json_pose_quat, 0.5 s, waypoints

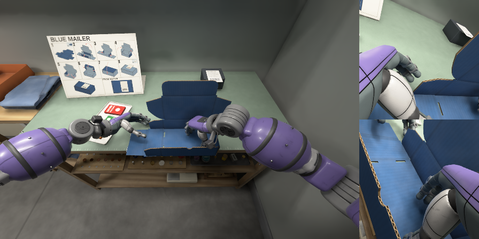R 465 -65 33, -1 -1 -100, 76 65 -1, 62, tips 15 8 124, 21 85 126, 4 85 125, -12 87 121. L 511 145 49, -7 -87 -49, -99 -1 15, 75, tips 15 -2 125, 21 -92 125, 4 -91 125, -13 -93 122. Base. Head 0 50. Camera 160 0 518, 64 0 -77, 0 -100 0
{"right": {"position": [0.465, -0.065, 0.033], "rotation": [0.002, -0.418, -0.908, 0.006], "gripper": 0.062, "thumb": [0.015, 0.008, 0.124], "index": [0.021, 0.085, 0.126], "middle": [0.004, 0.085, 0.125], "ring": [-0.012, 0.087, 0.121]}, "left": {"position": [0.511, 0.145, 0.049], "rotation": [0.397, 0.638, -0.582, 0.310], "gripper": 0.075, "thumb": [0.015, -0.002, 0.125], "index": [0.021, -0.092, 0.125], "middle": [0.004, -0.091, 0.125], "ring": [-0.013, -0.093, 0.122]}, "base": [0.000, 0.000, 0.000], "head": [0.001, 0.873]}

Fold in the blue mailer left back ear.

{"right": {"position": [0.465, -0.064, 0.009], "rotation": [0.001, -0.418, -0.908, 0.004], "thumb": [0.015, 0.008, 0.125]}, "left": {"position": [0.497, 0.117, 0.047], "rotation": [0.407, 0.637, -0.582, 0.299], "thumb": [0.015, -0.002, 0.124], "ring": [-0.013, -0.092, 0.122]}}
